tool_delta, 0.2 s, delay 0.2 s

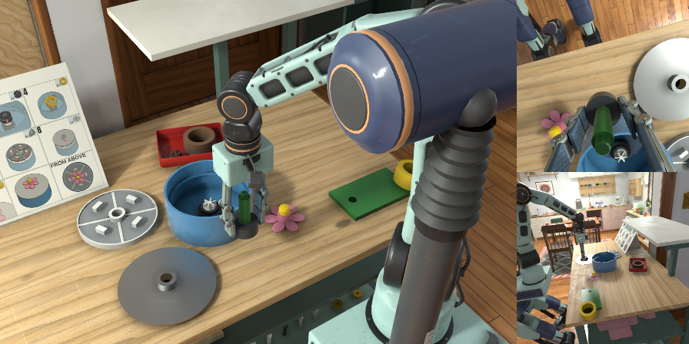R -36 818 827, -1 100 -1, -85 -1 -52, 53. Camera 932, -1 64 76, 100 1 0

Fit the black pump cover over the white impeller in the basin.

R457502445500500499491
